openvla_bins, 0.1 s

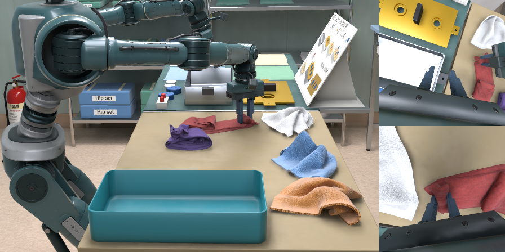R 176 -23 1828, 3 95 31, -92 15 -37, 23. L 90 -216 1971, 38 88 30, 2 31 -95, 36. Base. Camera 576, -3 -95 -32

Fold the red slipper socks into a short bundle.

127 128 128 128 128 128 44 128 128 128 128 128 128 83 128 128 128
